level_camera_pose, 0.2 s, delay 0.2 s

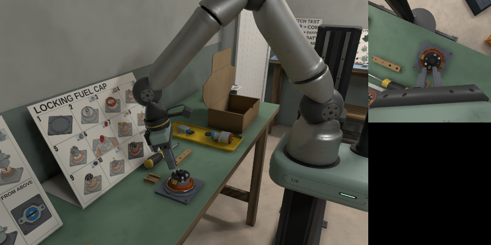R -32 445 717, 28 96 0, -2 0 -100, 14. Base. Camera 1327, 0 40 91, 100 -1 0
R492611429528596500498500400014 B500500500

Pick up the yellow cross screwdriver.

R488612435522597502518498402042
